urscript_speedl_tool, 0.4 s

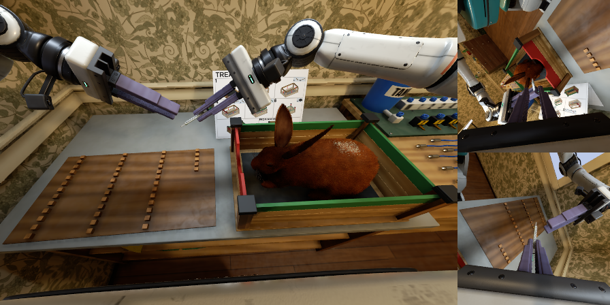R -72 239 331, -82 57 -4, -52 -71 46, 7. L -134 211 306, 82 57 5, -53 71 46, 24. Base. Head -3 50. Camera 1340, 0 76 64, 100 0 0

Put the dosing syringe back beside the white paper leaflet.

speedl(in_tool([0.000, 0.000, 0.000, 0.00, 0.00, 0.00]), a=5) # right
rq_move(255) # right
speedl(in_tool([0.004, -0.002, 0.071, -0.02, 0.00, 0.02]), a=5) # left
rq_move(207) # left
set_base([0.000, 0.000, 0.000])
set_head([0.00, 0.00])
